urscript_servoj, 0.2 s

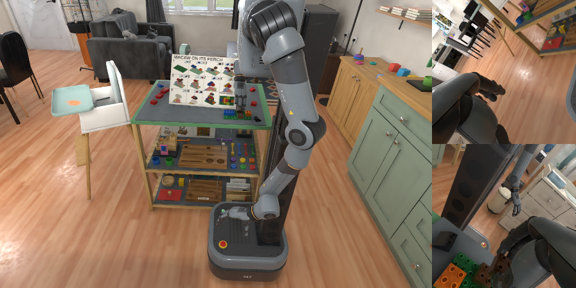R joints -26 99 -69 120 5 17 -11, 71 -326 886, 2 0 -100, 0 100 0, 26, tips 17 24 123, 25 67 125, 6 66 125, -14 43 56. L joints -28 23 -46 55 42 30 -40, 111 261 615, 20 14 -97, -85 52 -9, 96, tips 17 13 122, 29 -106 123, 6 -107 125, -18 -107 121. Torso joints 850. Base. Camera 188 911 1520, 1 -81 -59, -100 -3 2
servoj([-0.4604, 1.7293, -1.1976, 2.0918, 0.0869, 0.3022, -0.1943]) # right
rq_move(187) # right
set_thumb([0.017, 0.024, 0.123]) # right
set_index([0.025, 0.067, 0.125]) # right
set_middle([0.006, 0.066, 0.125]) # right
set_ring([-0.014, 0.043, 0.056]) # right
servoj([-0.4876, 0.4067, -0.7968, 0.9584, 0.7340, 0.5188, -0.7018]) # left
rq_move(0) # left
set_thumb([0.017, 0.013, 0.122]) # left
set_index([0.029, -0.106, 0.123]) # left
set_middle([0.006, -0.107, 0.125]) # left
set_ring([-0.018, -0.107, 0.121]) # left
set_torso([0.850])
set_base([0.000, 0.000, 0.0000])

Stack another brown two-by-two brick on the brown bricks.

servoj([-0.4566, 1.7298, -1.2058, 2.0870, 0.0780, 0.3102, -0.1882]) # right
rq_move(226) # right
set_thumb([0.020, 0.055, 0.113]) # right
set_index([0.024, 0.052, 0.120]) # right
set_middle([0.006, 0.051, 0.118]) # right
set_ring([-0.013, 0.043, 0.056]) # right
set_base([0.000, 0.000, 0.0001])
